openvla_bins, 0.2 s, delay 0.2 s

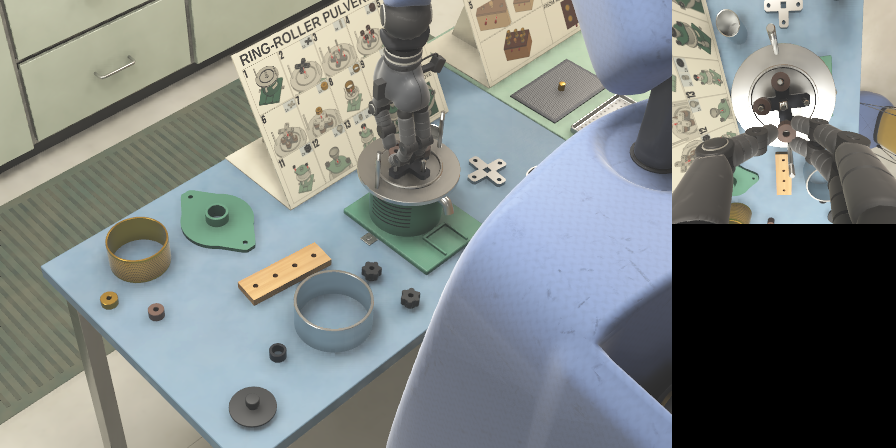R 101 -131 1781, -2 70 71, 53 61 -59, 15, tips 0 -19 176, 15 18 178, -15 19 178. Base. Camera 1360, 1 -70 -71

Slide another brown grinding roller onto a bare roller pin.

128 130 130 128 128 128 1 128 128 128 128 128 128 128 128 128 128 128 128
